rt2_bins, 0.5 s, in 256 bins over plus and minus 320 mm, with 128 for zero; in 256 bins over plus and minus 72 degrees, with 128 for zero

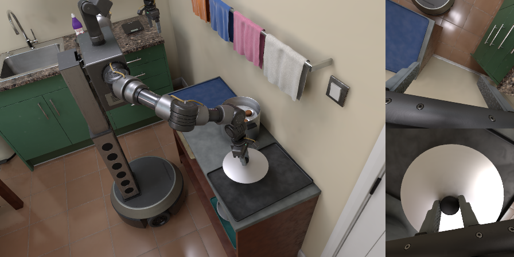R 490 -625 121, 15 -15 -98, -73 -68 0, 33. L 413 371 422, 0 0 -100, -16 99 0, 110. Base. Camera 46 -1363 1184, 20 69 -69, 91 -39 -12

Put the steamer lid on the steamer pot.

0 133 161 170 128 128 128 255 128 128 128 128 128 128 0 128 128 128
